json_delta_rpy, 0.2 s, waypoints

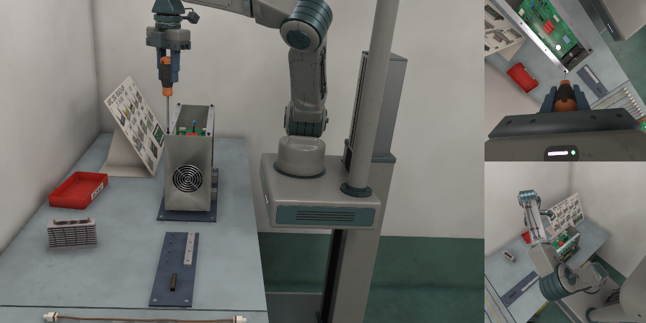R 451 108 404, 0 0 -100, -80 60 0, 31. Base. Camera 320 1250 639, -6 -92 -38, -100 4 6

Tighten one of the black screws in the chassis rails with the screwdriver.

{"arm": {"position": {"x": 0.3, "y": -0.5, "z": 1.9}, "rotation": {"roll": -0.3, "pitch": 0.3, "yaw": 0.2}, "grip": 0.20}, "base": {"forward": 0.1, "left": 0.0, "turn_left": 0.0}}
